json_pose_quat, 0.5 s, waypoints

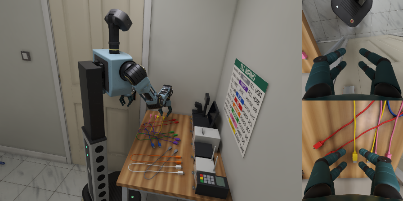R 485 -13 60, 0 -1 -100, -71 70 0, 30, tips 19 -23 131, 19 23 131, -19 23 131, -19 -23 131. L 246 227 98, 0 0 -100, -65 76 0, 30, tips 19 23 131, 19 -23 131, -19 -23 131, -19 23 131. Base. Camera -397 -1079 798, 52 75 -41, 84 -54 6
{"right": {"position": [0.485, -0.013, 0.060], "rotation": [0.001, 0.384, -0.923, 0.003], "gripper": 0.030, "thumb": [0.019, -0.023, 0.131], "index": [0.019, 0.023, 0.131], "middle": [-0.019, 0.023, 0.131], "ring": [-0.019, -0.023, 0.131]}, "left": {"position": [0.246, 0.227, 0.098], "rotation": [0.000, 0.344, -0.939, 0.000], "gripper": 0.030, "thumb": [0.019, 0.023, 0.131], "index": [0.019, -0.023, 0.131], "middle": [-0.019, -0.023, 0.131], "ring": [-0.019, 0.023, 0.131]}, "base": [0.000, 0.000, 0.000]}

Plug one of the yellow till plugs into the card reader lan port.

{"right": {"position": [0.480, -0.010, 0.018], "rotation": [-0.001, 0.393, -0.920, 0.000], "thumb": [0.019, -0.024, 0.131], "index": [0.019, 0.023, 0.132], "middle": [-0.019, 0.023, 0.132], "ring": [-0.019, -0.023, 0.132]}, "left": {"position": [0.246, 0.226, 0.098], "rotation": [-0.003, 0.343, -0.939, -0.001], "thumb": [0.019, 0.024, 0.131]}}
